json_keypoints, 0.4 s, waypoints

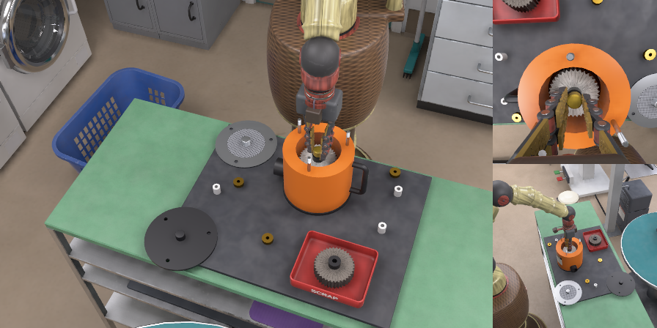R 541 -16 1032, 0 1 -100, -29 -96 -1, 21. Base. Camera 1472 -16 2124, -62 -12 -78, -10 99 -7
{"arm": {"points": [540.5, -16.4, 1152.0, 546.7, 4.3, 1032.1, 534.7, -35.4, 1031.8]}, "base": [0.0, 0.0, 0.000]}

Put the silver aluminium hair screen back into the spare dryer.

{"arm": {"points": [540.3, -15.7, 1144.8, 543.5, -5.2, 1024.8, 537.6, -24.6, 1024.7]}}
